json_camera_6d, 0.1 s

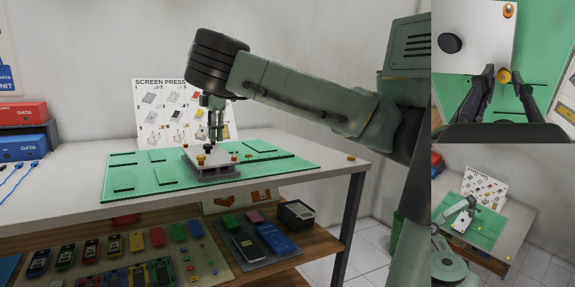R -7 -30 809, -1 96 27, -42 -25 87, 31. Base. Camera 284, 1 -96 -28
{"arm": {"position": [-0.007, -0.030, 0.809], "rotation": [-0.910, 0.105, -0.402, -0.415, -0.253, 0.874], "gripper": 0.031}, "base": [0.000, 0.000, 0.000]}

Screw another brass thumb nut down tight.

{"arm": {"position": [-0.007, -0.030, 0.809], "rotation": [-0.615, 0.213, -0.759, -0.789, -0.175, 0.590], "gripper": 0.031}, "base": [0.000, 0.000, 0.000]}
